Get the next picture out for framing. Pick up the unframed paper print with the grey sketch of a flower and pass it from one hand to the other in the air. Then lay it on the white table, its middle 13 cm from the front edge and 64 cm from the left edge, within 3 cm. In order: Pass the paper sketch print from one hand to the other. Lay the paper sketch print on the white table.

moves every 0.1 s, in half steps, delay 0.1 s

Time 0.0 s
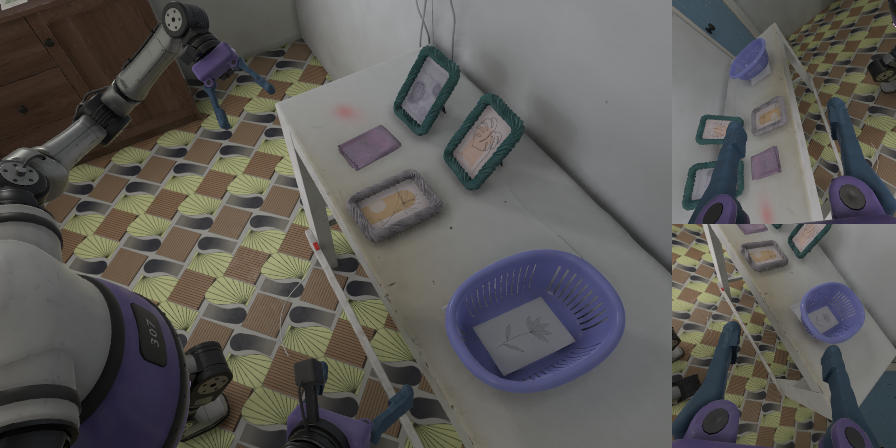C554 R493654295532564569594488467100e452674204 L440653429553551432415536461100e346671453

hold
R507500505498500498500
R520502514495502495500
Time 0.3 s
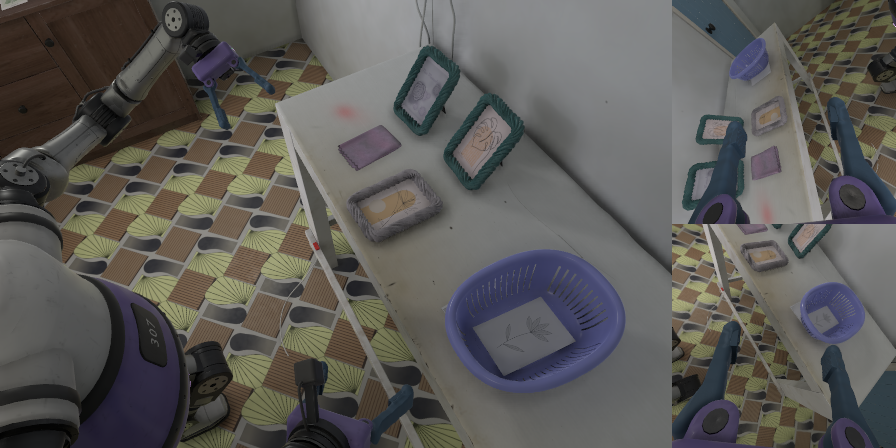C554 R493654295533564569594488467100e452674204 L440653429553551432415536461100e346671453

R541504528490504492500
R563504541485506487500
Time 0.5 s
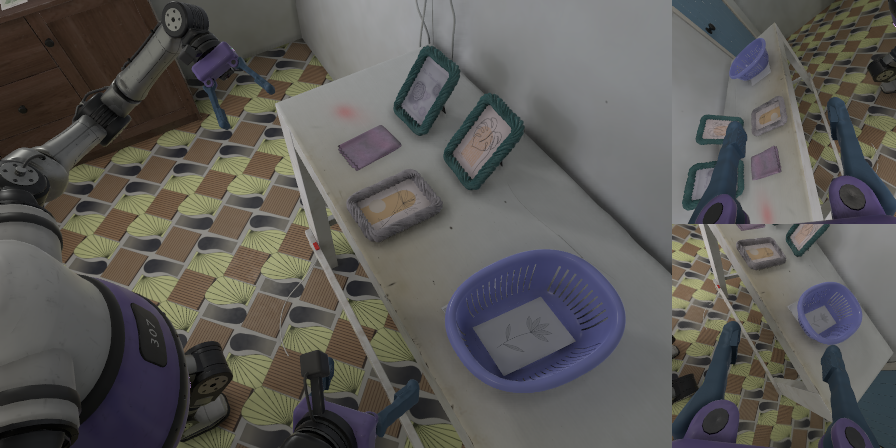C554 R496655297535566567593485467100e454674206 L440653429553551432415536461100e346671453

R577506550482506484500
R582506553482508482500
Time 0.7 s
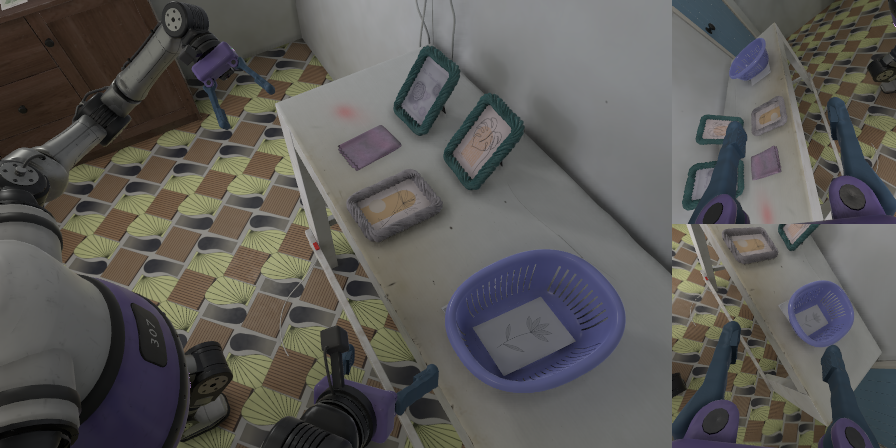C554 R504655303540568562591478466100e459672211 L440653429553551432415536461100e346671453

R584504555482508482500
R584506555480508482500
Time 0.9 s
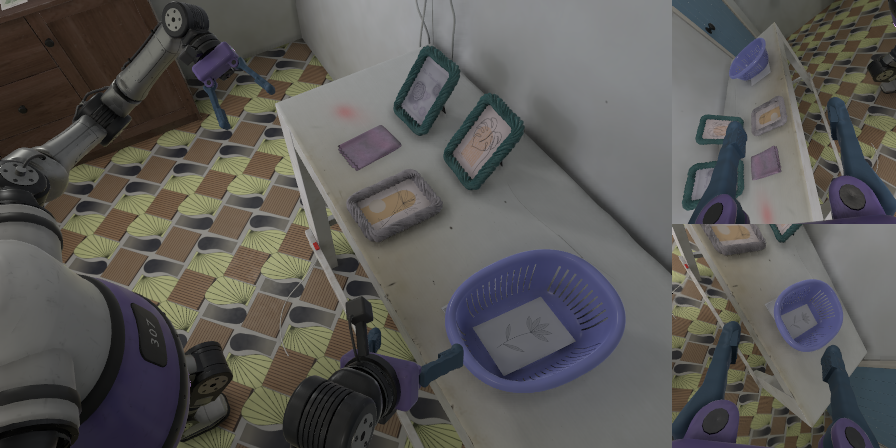C554 R513656309546569556589469465100e465671219 L440653429553551432415536461100e346671453

R584506555479508480500e536488578
R582504555481508480500
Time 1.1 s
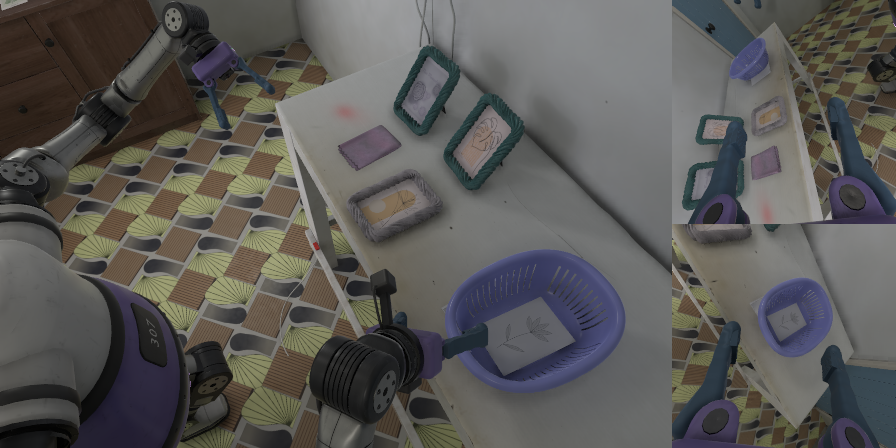C554 R522657315552570549585461466100e470669228 L440653429553551432415536461100e346671453

R582504555482508482500
R584506555481508480500
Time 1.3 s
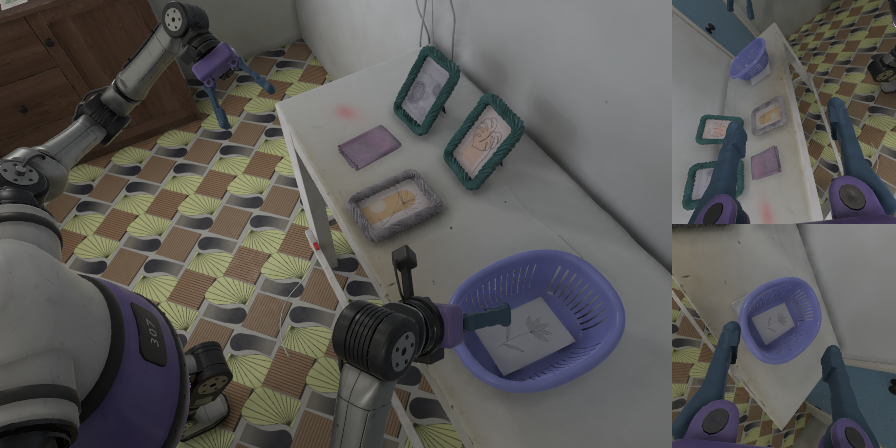C554 R534657323559570540581451467100e475666241 L440653429553551432415536461100e346671453

R584506555481508480500
R584504555481508480500
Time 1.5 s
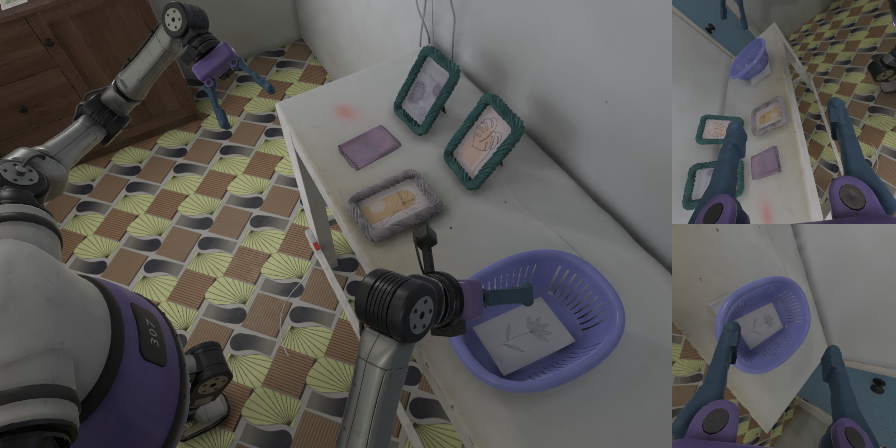C554 R541658327564568535577444469100e476664245 L440653429553551432415536461100e346671453

R582504553482508482500
R577504552482506482500
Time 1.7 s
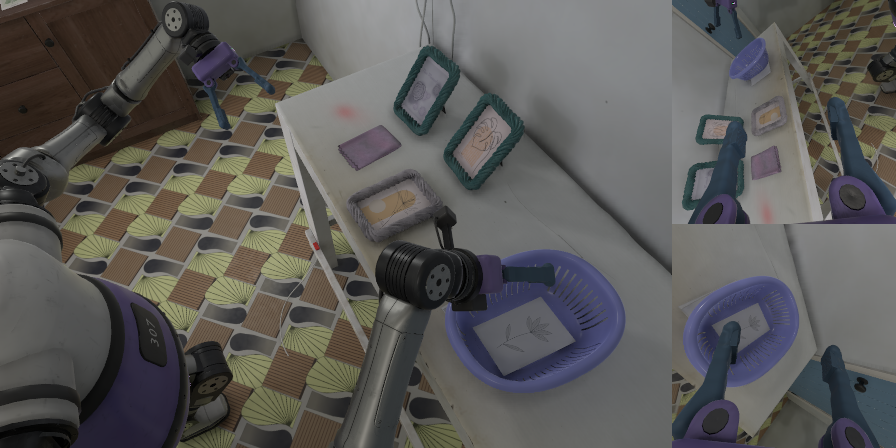C554 R550658334569566528572437471100e478661254 L440653429553551432415536461100e346671453

R563504543484506483500e504456556
R543502529489504488500e504456534
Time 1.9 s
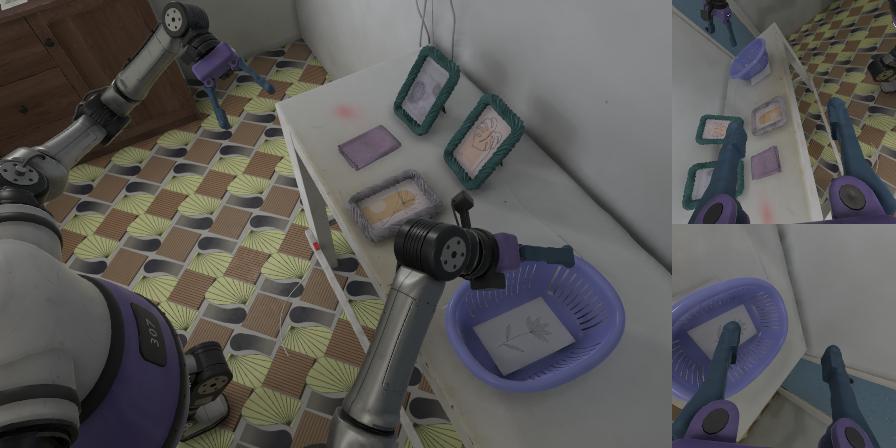C554 R558659339574564522567431474100e479657263 L440653429553551432415536461100e346671453

R523498513e502474516
R509500504500500498500e500488502
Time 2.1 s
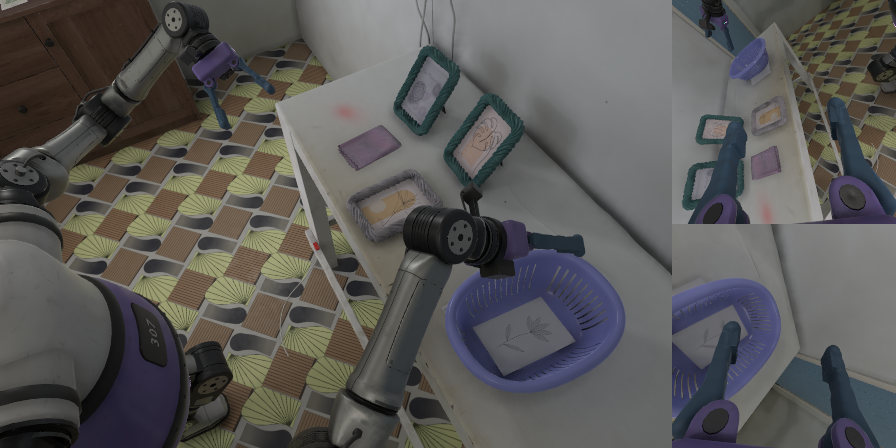C554 R562659342577562518564427476100e479651267 L440653429553551432415536461100e346671453

Re500500502
hold
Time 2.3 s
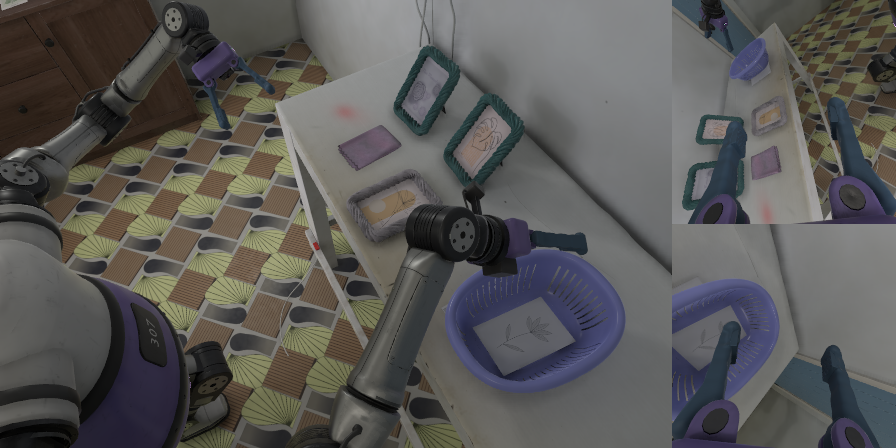C554 R562659342577561518564427476100e479650268 L440653429553551432415536461100e346671453

hold
R500504500
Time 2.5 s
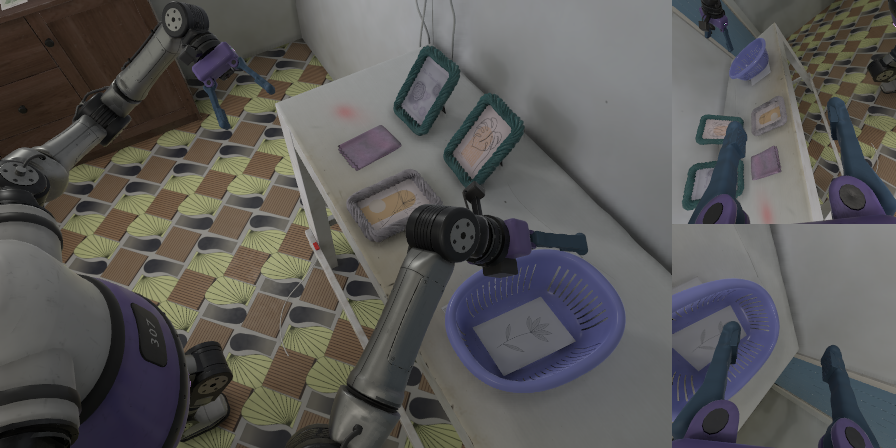C554 R562659342577561518564427476100e479651268 L440653429553551432415536461100e346671453

R504516499
R507534496
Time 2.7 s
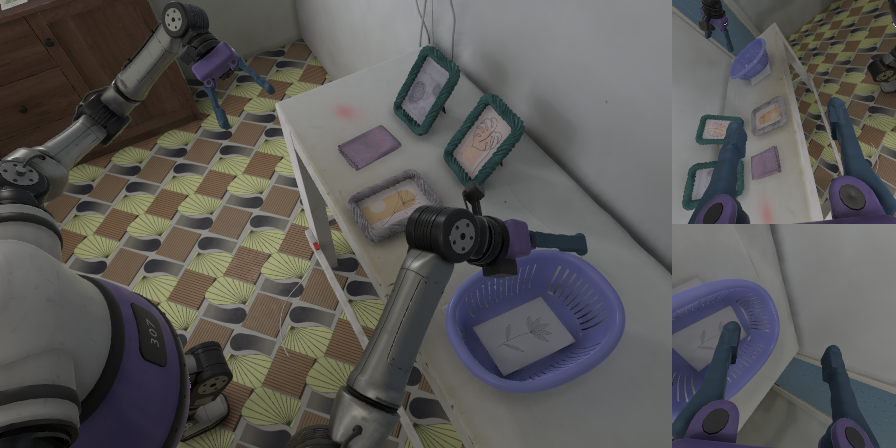C554 R562659342577561519564427476100e479651268 L440653429553551432415536461100e346671453

R512558491
R516578488500502500500
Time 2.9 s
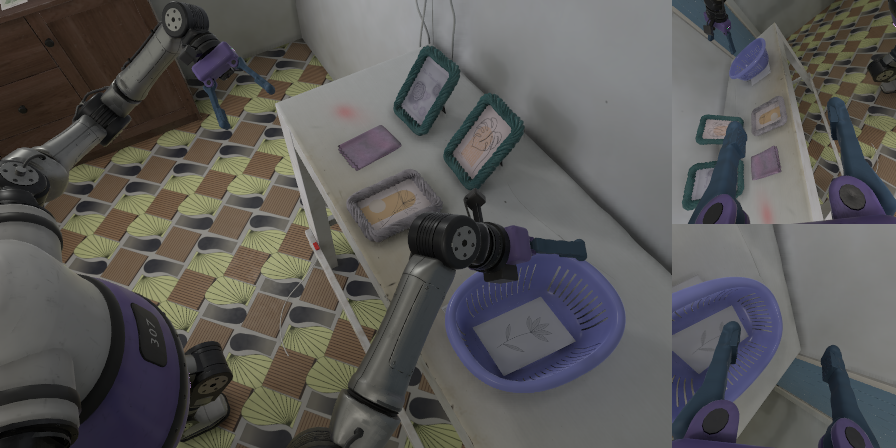C554 R563664342577561519564427476100e479652267 L440653429553551432415536461100e346671453

R518584488
R516586490e495526489
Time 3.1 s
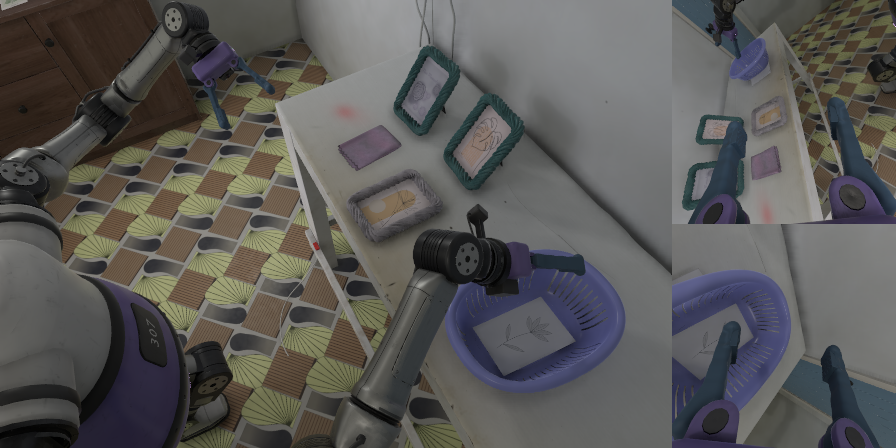C554 R565673340577561518564427475100e479656266 L440653429553551432415536461100e346671453

R516584488e498518490
R516582490
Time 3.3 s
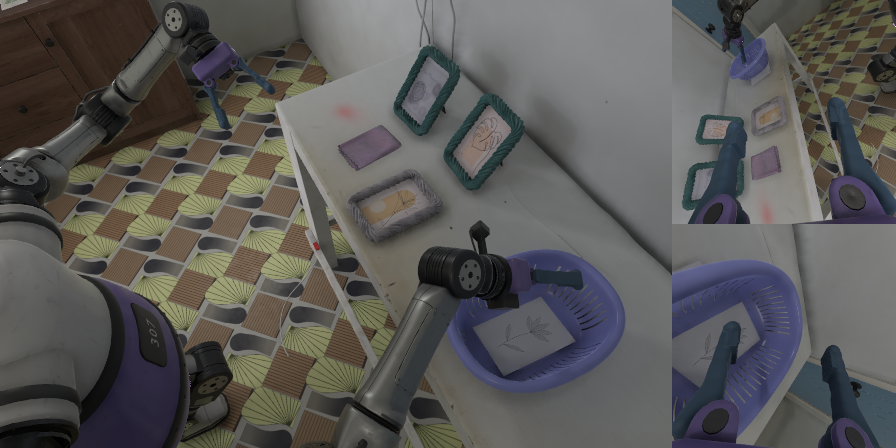C554 R567683339577561518564427475100e478659265 L440653429553551432415536461100e346671453

R511578502
R503568514e494518518
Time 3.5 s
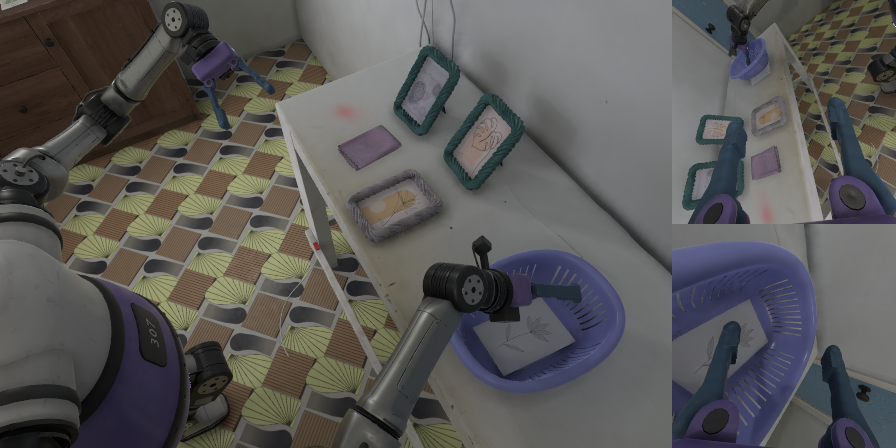C554 R569692338577561518564427475100e478662265 L440653429553551432415536461100e346671453

R501554514e495506515
R500538510e497504513
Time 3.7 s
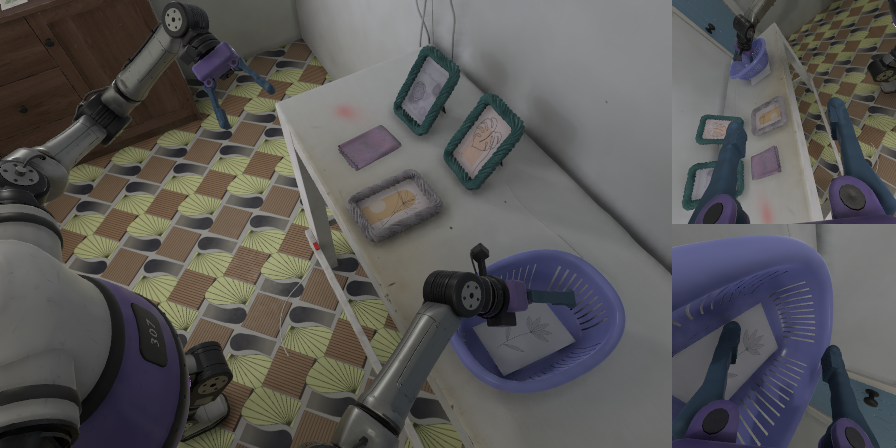C554 R569699340577561518564427475100e477664267 L440653429553551432415536461100e346671453

R499526504
R500516500
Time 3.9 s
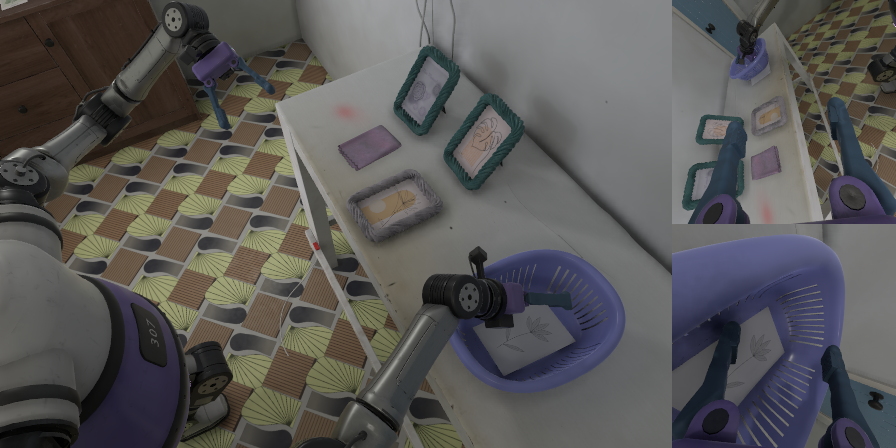C554 R569703341577561518564427475100e476664269 L440653429553551432415536461100e346671453

R500508500
hold
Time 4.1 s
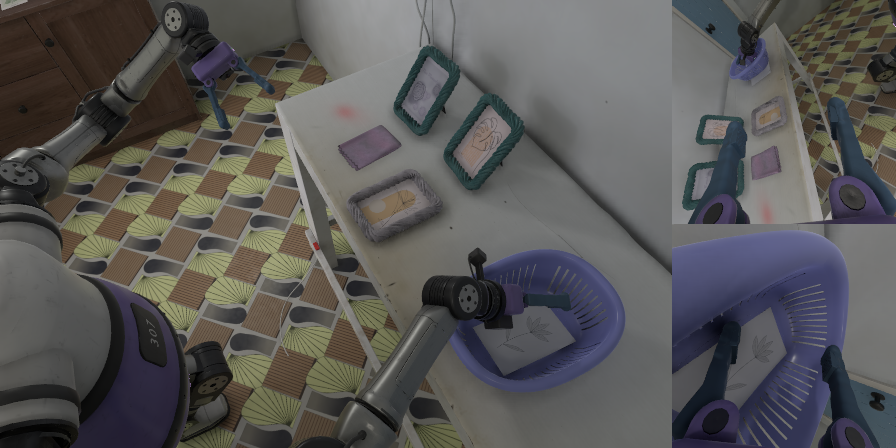C554 R569703341577561518564427475100e476665269 L440653429553551432415536461100e346671453

hold
R504506491500502498500
R508504482498502498500
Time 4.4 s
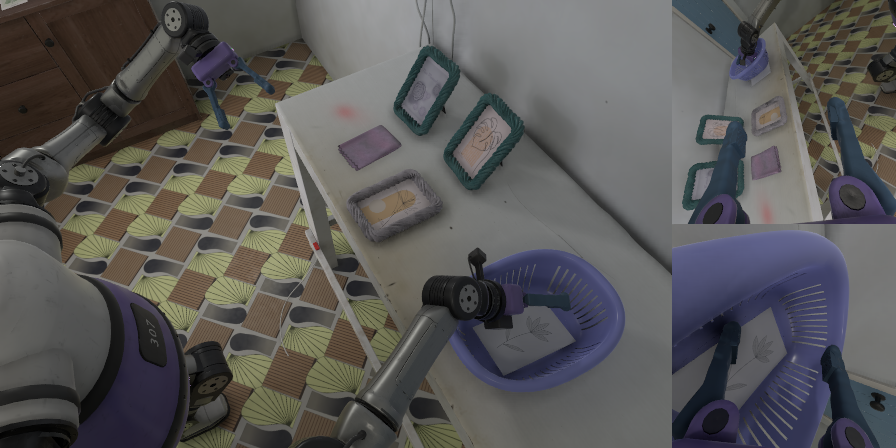C554 R569704341577561518564427475100e476665269 L440653429553551432415536461100e346671453

R510502473495502497500
R513500466495504495500
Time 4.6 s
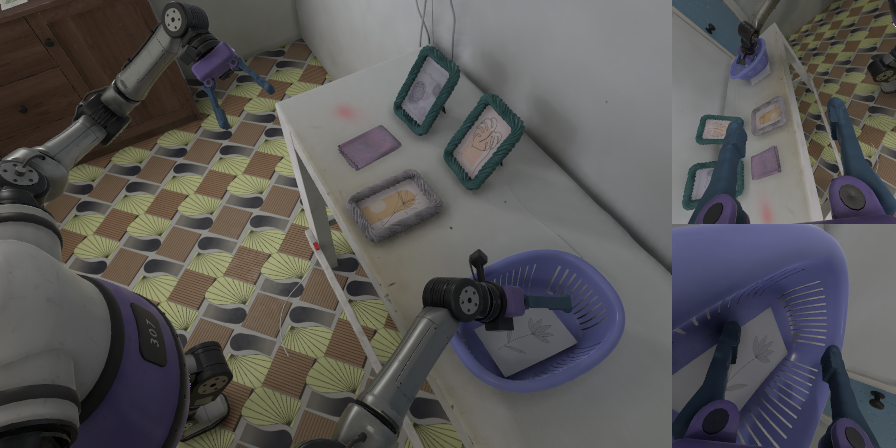C554 R570703340577561517563427475100e476665268 L440653429553551432415536461100e346671453

R513498466494506493500e504492483
R511496467494506493500e506484480
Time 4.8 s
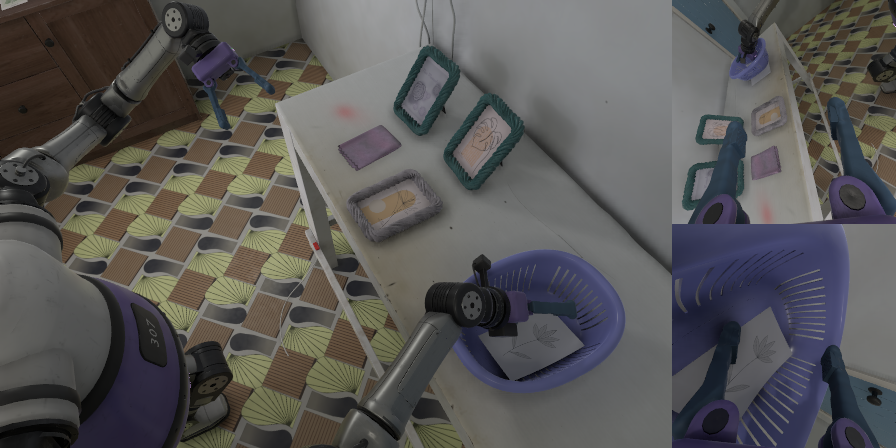C554 R571703336579560515562425475100e477665266 L440653429553551432415536461100e346671453

R511494467494506493500
R513494466495506495500
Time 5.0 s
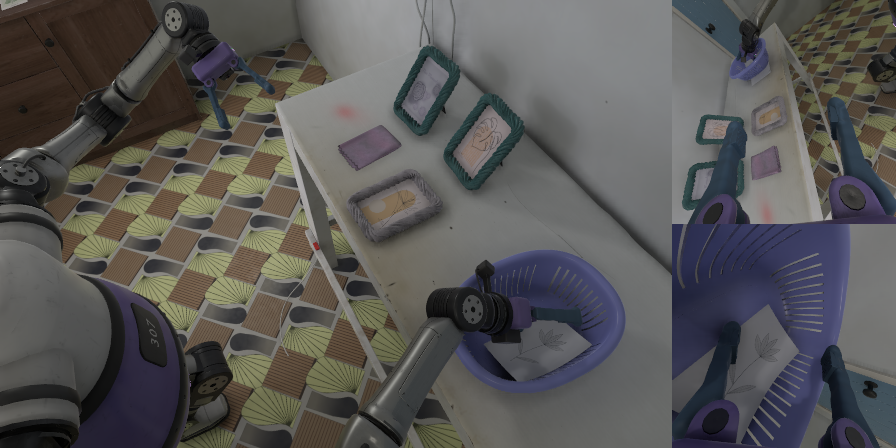C554 R572703333581558512559423475100e477663264 L440653429553551432415536461100e346671453

R513492468492504494500e503488485
R511490469492504492495e504480483
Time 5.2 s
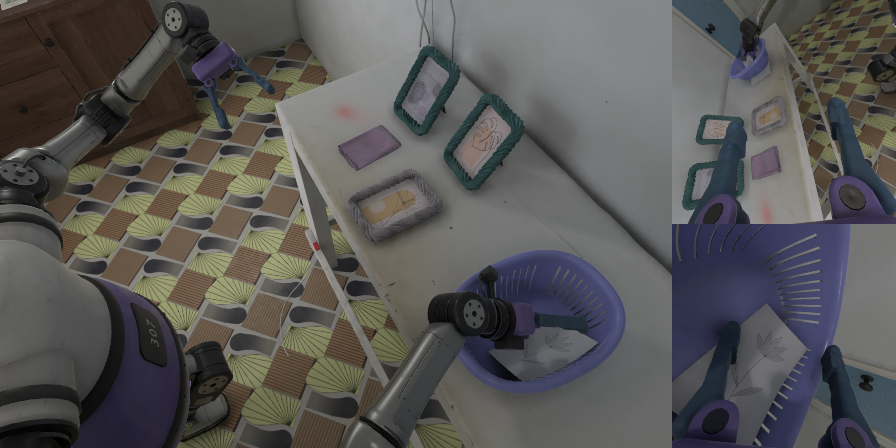C554 R574702329582556509557421475100e477663263 L440653429553551432415536461100e346671453

R510490469494506493500
R510492469497506495488
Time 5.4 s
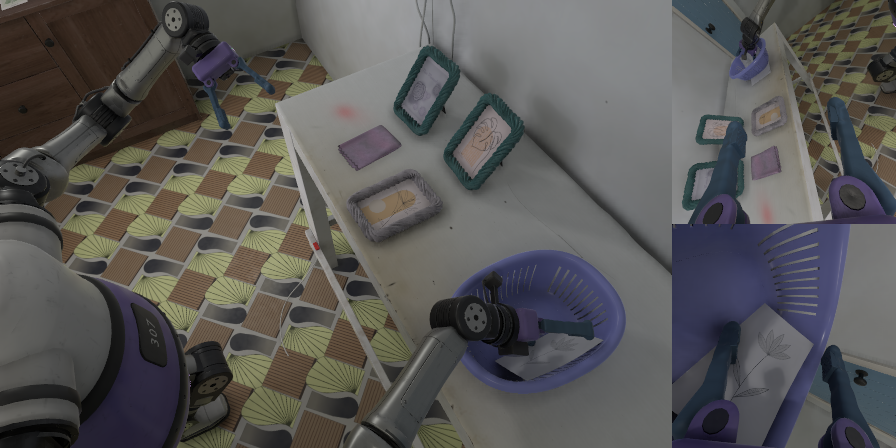C554 R575701324584553506553418477095e478660260 L440653429553551432415536461100e346671453

R508490472499508494500e504488489
R506486470501512496483e506480492
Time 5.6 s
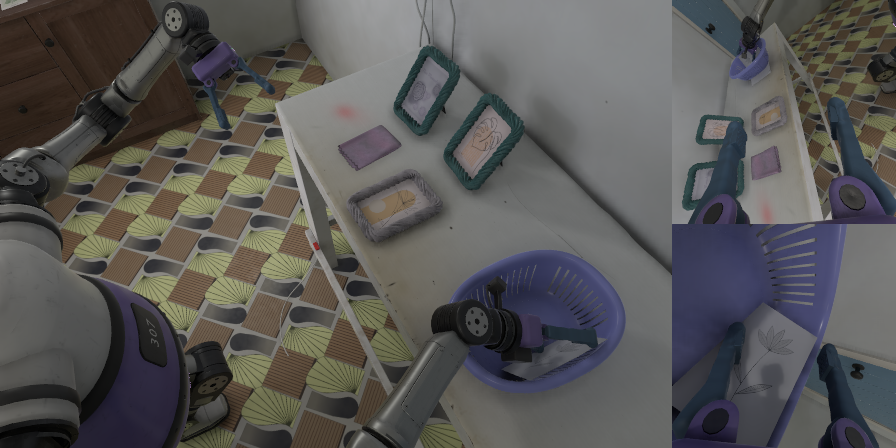C554 R576700321586552503551417477086e478659258 L440653429553551432415536461100e346671453

R504480472501512496500e504482491
R501480475501510496476e503480487
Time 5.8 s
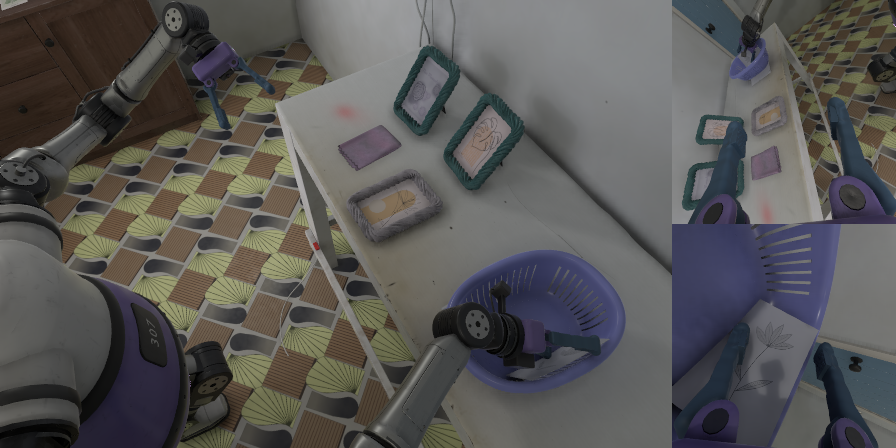C554 R577699319586550500549417474072e479658258 L440653429553551432415536461100e346671453

R499476478505508495500
R496474480509506494490
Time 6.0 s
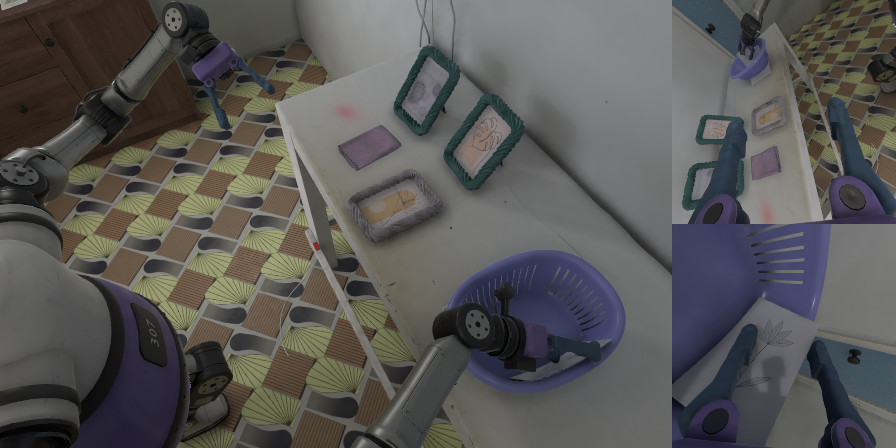C554 R577696316587549497546416472055e479656256 L440653429553551432415536461100e346671453

R495474485516504497490
R495478487525504501490
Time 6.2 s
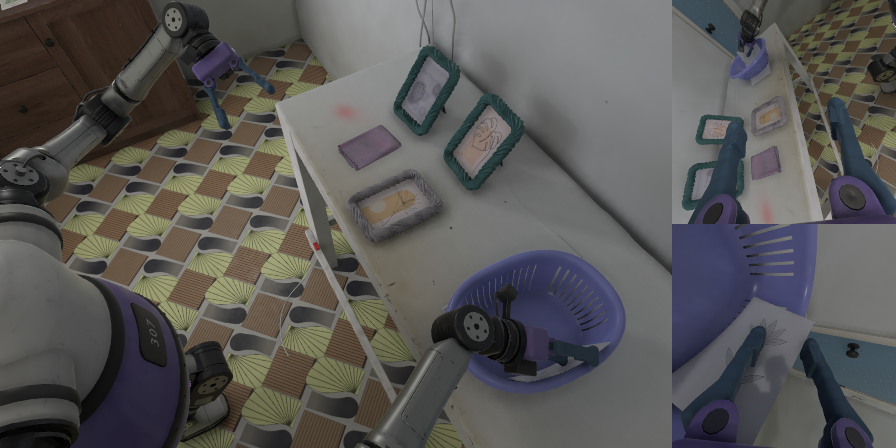C554 R577693314588547497544416468045e479655253 L440653429553551432415536461100e346671453

R496488493530506506490
R499496496531510510484
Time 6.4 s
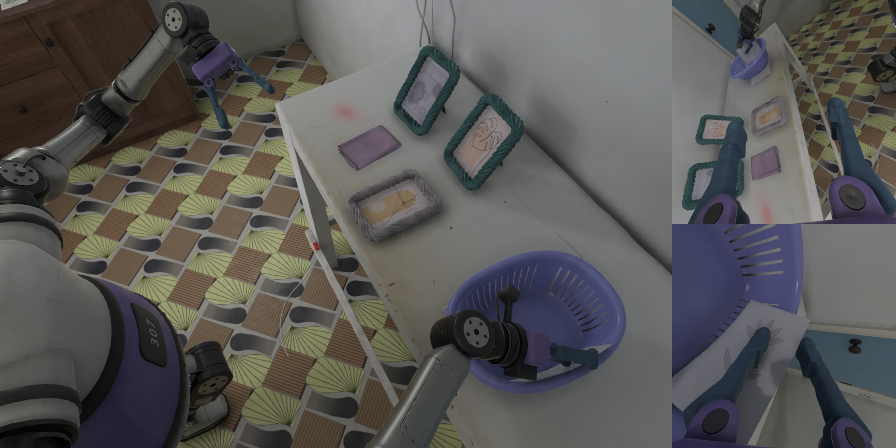C554 R576690312588548501543421457030e479654248 L440653429553551432415536461100e346671453

R499498496531512511500
R499500496531512511496
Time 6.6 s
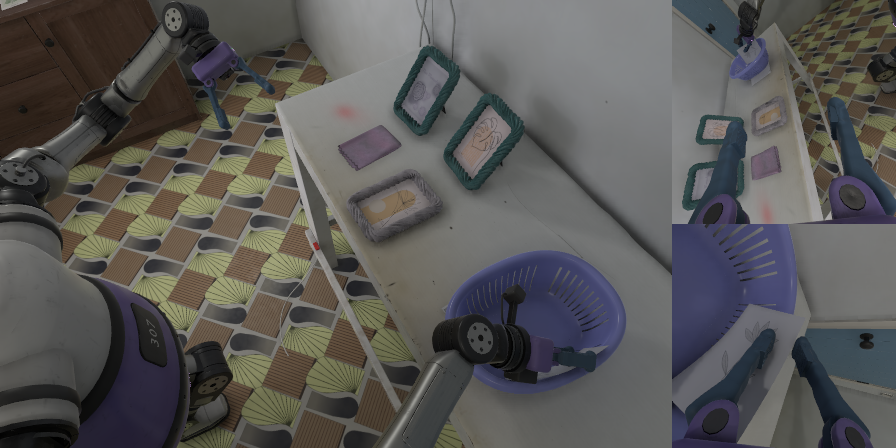C554 R576690312586550502544426449019e479655248 L440653429553551432415536461100e346671453

R499500496531512511500
R501502496531514511497
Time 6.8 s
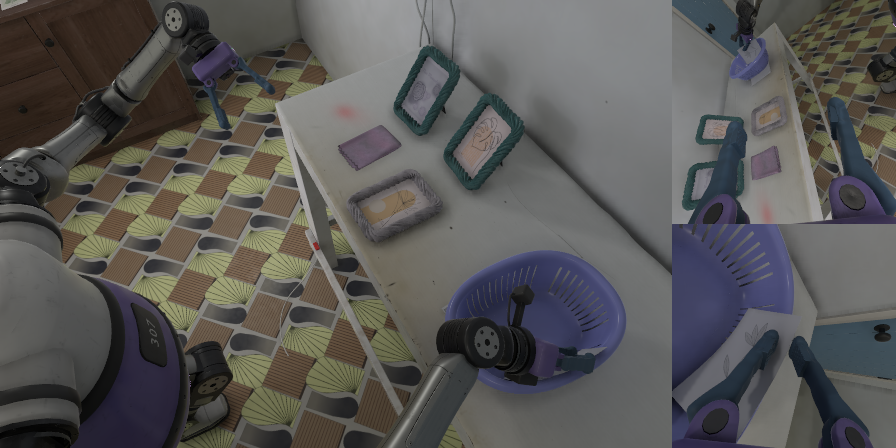C554 R576690311584554505545435438015e479655247 L440653429553551432415536461100e346671453

R502502498531514511500
R500502498531512511500
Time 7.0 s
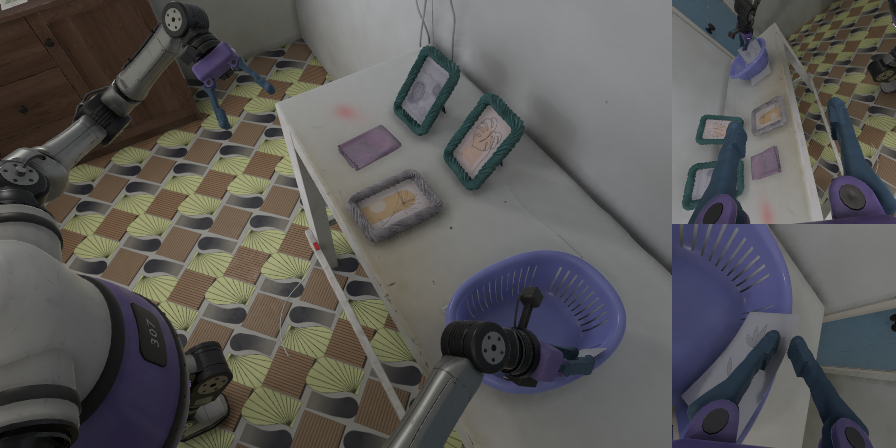C554 R576690311582557507544445429012e478656246 L440653429553551432415536461100e346671453

R499500496531512511500
R499500496531510510500
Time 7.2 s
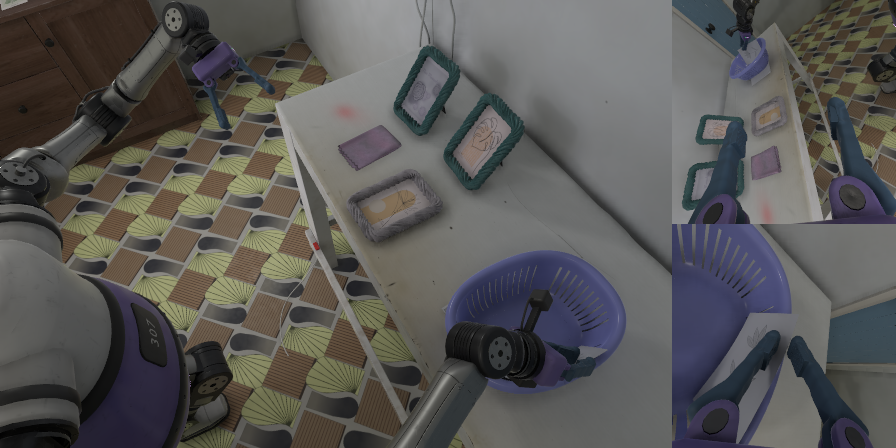C554 R576690311580560510543457421012e478656246 L440653429553551432415536461100e346671453

R500498498522508507500
R500498500513504505500
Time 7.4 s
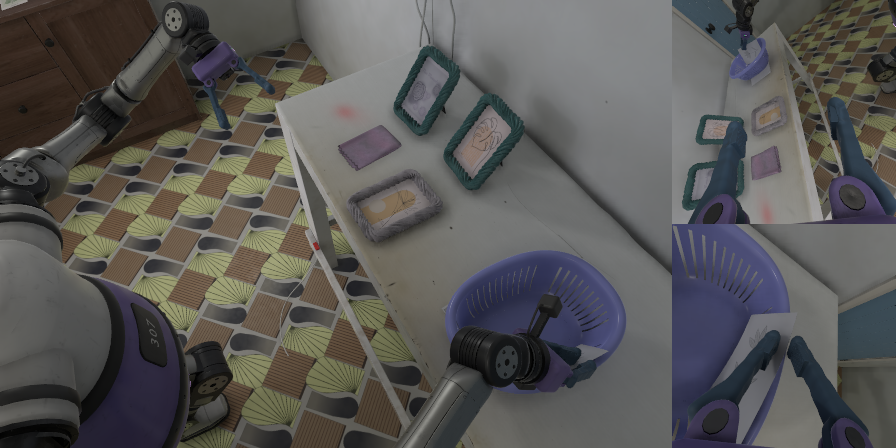C554 R576690310578561514541468414012e478657244 L440653429553551432415536461100e346671453

R500500500507502503500
hold
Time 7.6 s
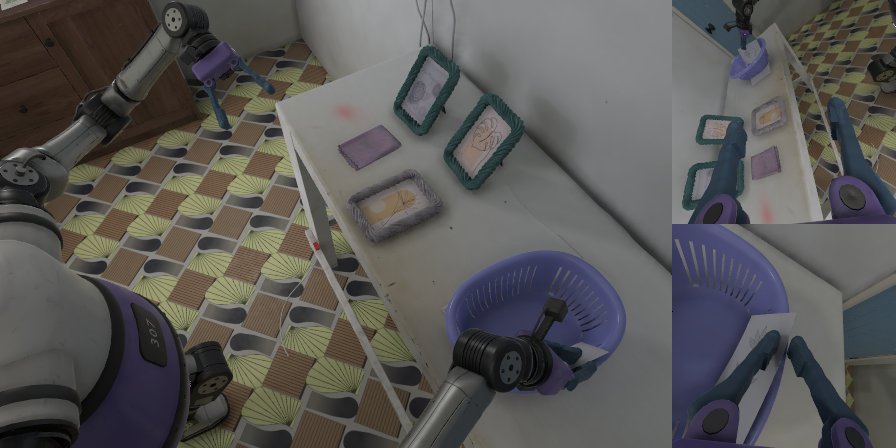C554 R576690310577562516540474412012e478657244 L440653429553551432415536461100e346671453

hold
R500500500500500500488
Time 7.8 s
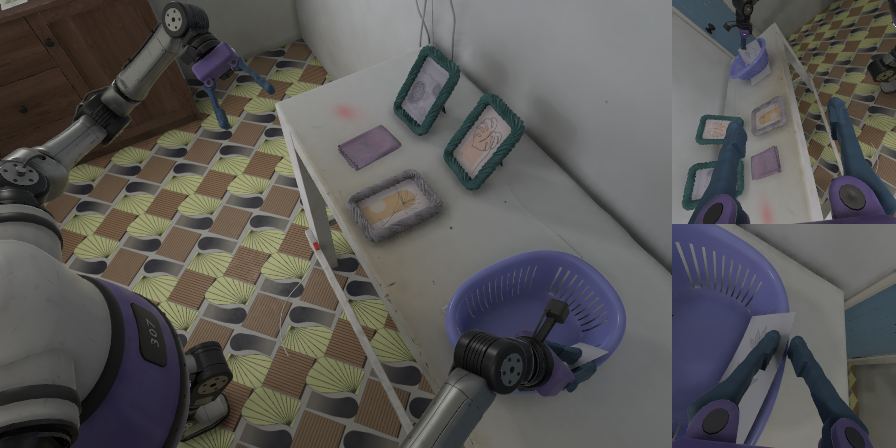C554 R576690310576563516539475412012e478658244 L440653429553551432415536461100e346671453

hold
hold
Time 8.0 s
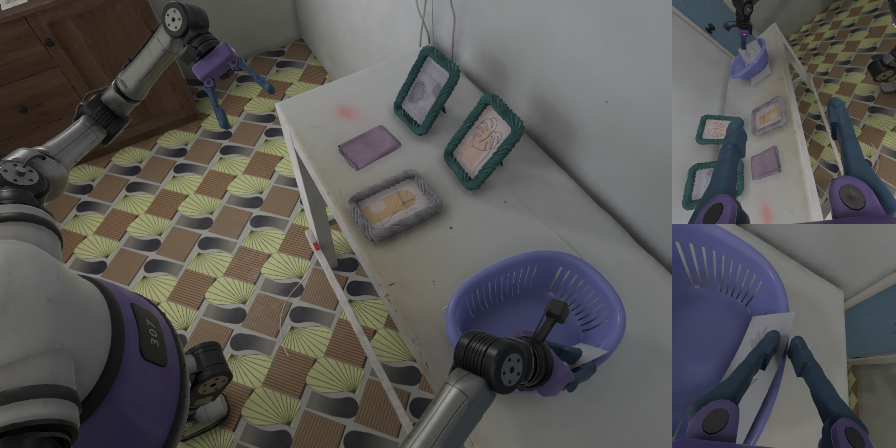C554 R576690310576562516539475412012e478658244 L440653429553551432415536461100e346671453

hold
hold
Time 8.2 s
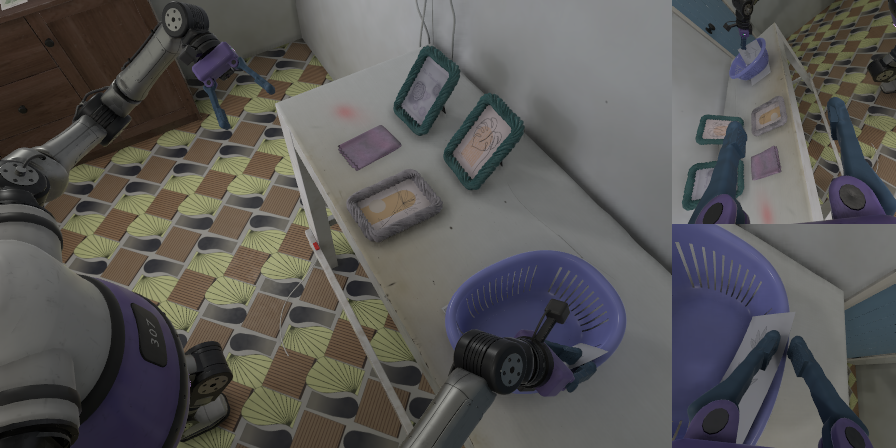C554 R576690310576563516539475411012e478658244 L440653429553551432415536461100e346671453

hold
hold
